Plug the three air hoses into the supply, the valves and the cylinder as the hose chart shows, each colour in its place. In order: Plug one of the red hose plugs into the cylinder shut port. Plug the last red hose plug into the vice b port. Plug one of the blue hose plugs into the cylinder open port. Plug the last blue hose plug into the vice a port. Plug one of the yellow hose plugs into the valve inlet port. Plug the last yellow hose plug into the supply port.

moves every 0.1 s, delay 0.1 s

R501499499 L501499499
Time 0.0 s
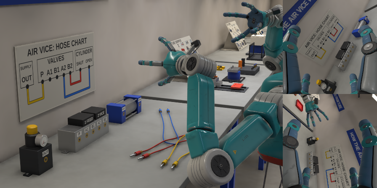C514 R590533650416507447448463577126t500427623i572500623m500572623r428500623e651580728 L516561599451508587587504549126t500573623i573500623m500427623r427500623e545616511

B500500504
B500500515
B500500530
L501498498 B500501544
R500499499 B500502555
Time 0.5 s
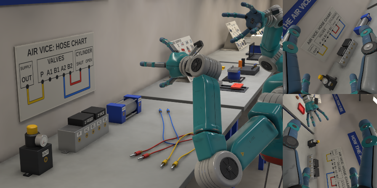C514 R587533644421507439441463572126t500427623i572500623m500572623r428500623e643580728 L518561587443508582582504557126t500573623i573500623m500427623r427500623e553616504

L499499499 B500503565
R499499499 B501505572
L501499499 B501506573
B500508570
B500510566
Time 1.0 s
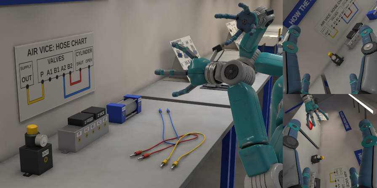C514 R580533628440507421424464554126t500427623i572500623m500572623r428500623e613580723 L529561554424508564564504576126t500573623i573500623m500427623r427500623e584616484

B500512559
B499514546
B499515535
B499517524
L499499500 B500518511
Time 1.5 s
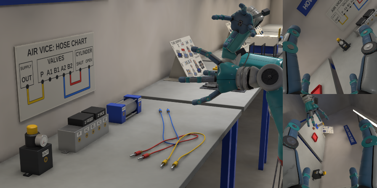C514 R578533619451507413418464544126t500427623i572500623m500572623r428500623e595580716 L537561539416508553554504584126t500573623i573500623m500427623r427500623e605616476

B508518512
R502498500 B522519521
B537519520
B548517523
B556516531
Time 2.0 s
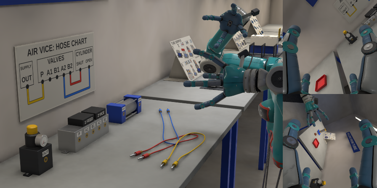C514 R564533612463507407413464532126t500427623i572500623m500572623r428500623e568579711 L533562527409508541542503591126t500573623i573500623m500427623r427500623e609616474

B560517536
B560517535
B556518533
L502498501 B548518523
B537519509
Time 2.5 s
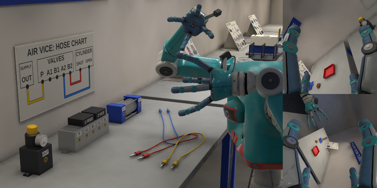C514 R535533601483507402408464513126t500427623i572500623m500572623r428500623e522580699 L523562512403508522522504597126t500573623i573500623m500427623r427500623e609616475

L503498500 B523520495
R505498501
L504497501
hold
hold
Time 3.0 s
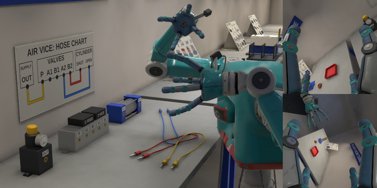C514 R532533602481507402408464515126t500427623i572500623m500572623r428500623e517580700 L518561513403508524524504597126t500573623i573500623m500427623r427500623e603616475

hold
hold
hold
hold
hold
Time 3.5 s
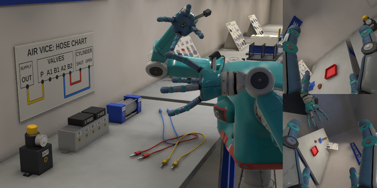C514 R532533602481507402408464515126t500427623i572500623m500572623r428500623e517580700 L518561513403508524524504597126t500573623i573500623m500427623r427500623e602616474

hold
R492510505506504505500t500508500i492500500m500492500r508500500 B500500500
R480523510512507511500t500512500i488500500m500488500r512500500
R473534519518510515500t500511500i489500500m500489500r511500500
R464542526523512516500t500509499i490500499m500490499r510500499
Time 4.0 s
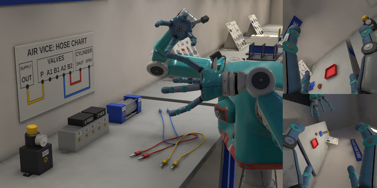C514 R525543607470519407416448517110t500438624i561500624m500561624r439500624e519579707 L519561513403508524524504597126t500573623i573500623m500427623r427500623e603616474

R461545532525512515500t500506500i490500500m500490500r510500500
R465542537525511514500t500505500i489500500m500489500r511500500
R469540542525510512500t500505500i488500500m500488500r512500500
R471539545525509509500t500506500i489500500m500489500r511500500
R474537548525508506500t500508500i489500500m500489500r511500500
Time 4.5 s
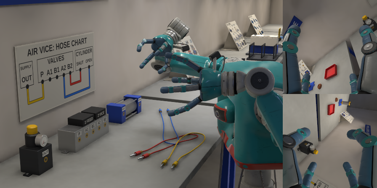C514 R504567628445547431434425501084t500448623i546500623m500546623r454500623e526580726 L518561513403508524524504597126t500573623i573500623m500427623r427500623e602616475

R478536551525507505500t500508500i488500500m500488500r512500500
R482534555524506504500t500509500i488500500m500488500r512500500
R486533557524506502500t500509500i488500500m500488500r512500500
R491531558523505500500t500512500i494500500m500494500r506500500
R495530559523504498500t500512500i494500500m500494500r506500500
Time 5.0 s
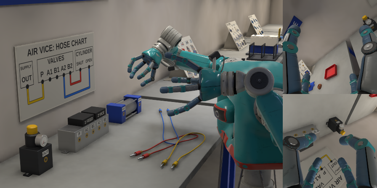C514 R495589662436570467437428471052t500464623i530500624m500530624r470500624e539580744 L518561513403508524524504597126t500573623i573500623m500427623r427500623e602616474

R500529561523503496500t500509500i498500500m500498500r502500500
R504529560523501494500t500509498i484500495m500484495r516500495
R508534556524497491500t500503500i499500500m500499500r501500500
R510540548525491487500t500508497i490500496m500490496r510500496
R509543526523481485500t500500501i506500502m500506502r494500502
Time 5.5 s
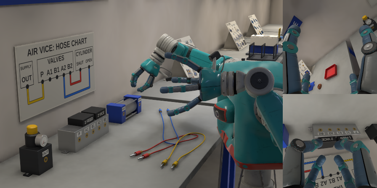C514 R498607691447585496431455443034t500474622i522500622m500522622r478500622e556579756 L518561513403508524524504597126t500573623i573500623m500427623r427500623e602616475

R505543500520473484500
R501538470516466486500
R499532448511463489500
R501528438506465491500i501500500m500501500r499500500
R504526436503470492500
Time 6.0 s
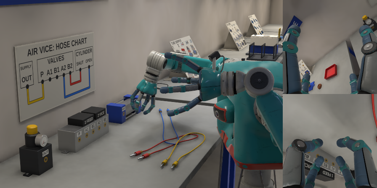C514 R499627674471596495473487405040t500473623i526500623m500526623r474500623e539589743 L518561513403508524524504597126t500573623i573500623m500427623r427500623e602616474

R507525435499478493500
R509522438496485495500
R510516451496490497500
R509510466497493498500
R505504483
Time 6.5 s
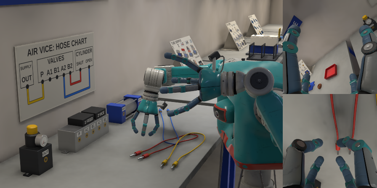C514 R503638645483597485500484401040t500473623i526500623m500526623r474500623e525599723 L518561513403508524524504597126t500573623i573500623m500427623r427500623e602616474

hold
R500499500499500500500
hold
R500500499
R496504494500499500500
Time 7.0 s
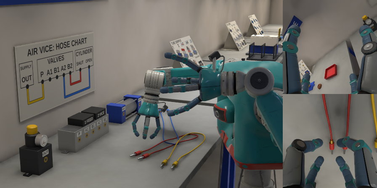C514 R503639643483597483501483401040t500473623i526500623m500526623r474500623e525599722 L518561513403508524524504597126t500573623i573500623m500427623r427500623e602616474

R492511489500498500500
R490518485500497500500
R491523486500497500500
R494522491
R499520497500499500500
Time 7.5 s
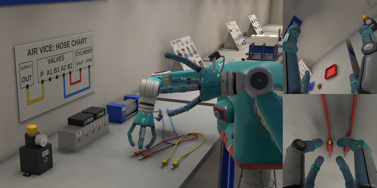C514 R499649637484597483504483401040t500473623i526500623m500526623r474500623e524605716 L518561513403508524524504597126t500573623i573500623m500427623r427500623e602616474

R501515500
R501510500
R501507500
hold
Ri501500501
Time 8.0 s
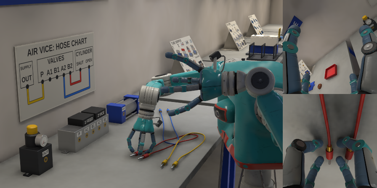C514 R499652637484597483505484401039t500474623i526500622m500526623r474500623e524607716 L518561513403508524524504597126t500573623i573500623m500427623r427500623e602616475

hold
Rt500503501i498500501m500496500r504500500
R501503501i496500501m500495500r505500500
R502501502t500504501m500495500r505500500
R502501501t500504500i496500500m500495500r505500500
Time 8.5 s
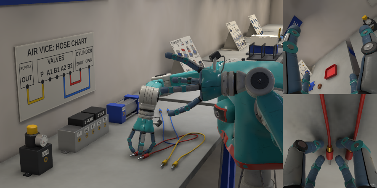C514 R499652637484597483505484401032t500477623i522500623m500522623r478500623e524607716 L518561513403508524524504597126t500573623i573500623m500427623r427500623e602616475

R502502500t500505500i495500500m500495500r505500500
R502502500499500500500t500505500i495500500m500495500r505500500
R501503500t500504501m500494500r506500500
Rt500504501i496500501m500494500r506500500
Rt500504501i496500501m500499500r501500500
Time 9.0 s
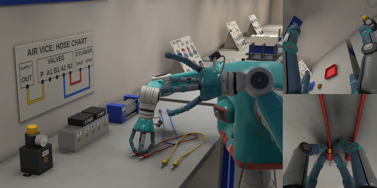C514 R499653637484597483505483402017t500486623i516500623m500516624r484500624e524607716 L518561513403508524524504597126t500573623i573500623m500427623r427500623e602616474

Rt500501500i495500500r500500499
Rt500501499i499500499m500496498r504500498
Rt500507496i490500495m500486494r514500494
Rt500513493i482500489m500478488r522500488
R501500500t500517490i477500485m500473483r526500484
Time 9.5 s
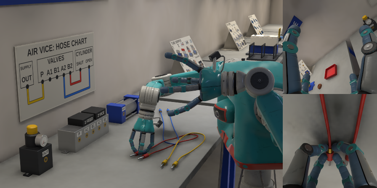C514 R499653637484597482505483402014t500488622i513500622m500515623r485500623e524607717 L518561513403508524524504597126t500573623i573500623m500427623r427500623e602616474

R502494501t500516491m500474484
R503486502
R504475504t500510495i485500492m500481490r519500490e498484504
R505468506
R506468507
